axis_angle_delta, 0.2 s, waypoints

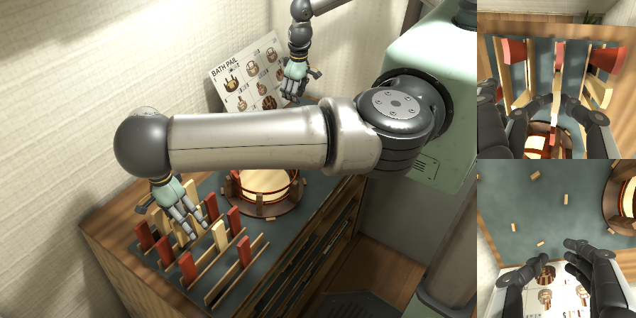R 563 -260 199, 0 0 -100, 3 100 0, 24, tips 0 -22 145, 23 20 146, 0 20 146, -23 20 146. L 513 362 152, -12 -1 -99, 99 5 -12, 5, tips 0 13 145, 23 -92 137, 0 -10 146, -23 -91 138. Base. Camera -62 683 951, 51 -52 -68, -74 -67 -5

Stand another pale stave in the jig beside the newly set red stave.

right position: 0.0 0.0 0.0; rotation: 0.93 -0.31 -0.20 0.1; gripper: 2.4; thumb: 0.0 0.0 0.0; index: 0.0 0.0 0.0; middle: 0.0 0.0 0.0; ring: 0.0 0.0 0.0
left position: 0.3 0.0 4.4; rotation: 0.31 -0.88 0.35 0.3; gripper: 0.0; thumb: 0.0 -1.2 -0.5; index: 0.0 0.7 0.4; middle: 0.0 1.9 -0.9; ring: 0.0 0.2 0.1
base: 0.0 0.0 0.0
